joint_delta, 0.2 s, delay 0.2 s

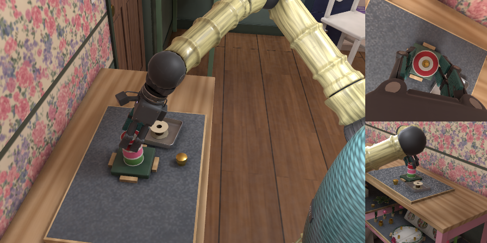R joints 127 34 70 115 -84 -66 -120, 700 -2 130, 40 15 -91, 33 -94 -1, 56. Torso joints 417. Camera 380 549 730, 23 -72 -66, -95 -32 2

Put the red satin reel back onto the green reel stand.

R500500497502498502502496
